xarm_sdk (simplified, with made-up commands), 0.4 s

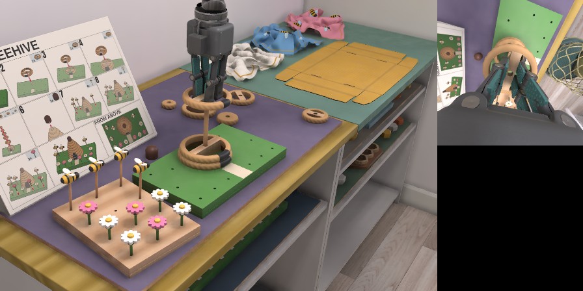R 716 -231 953, 0 0 -100, -96 28 0, 17. Camera 350 752 1414, 28 -83 -49, -94 -35 5
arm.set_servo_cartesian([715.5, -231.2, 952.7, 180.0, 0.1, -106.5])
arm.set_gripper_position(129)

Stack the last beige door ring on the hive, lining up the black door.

arm.set_servo_cartesian([715.4, -230.4, 942.1, 180.0, 0.1, -106.6])
arm.set_gripper_position(56)
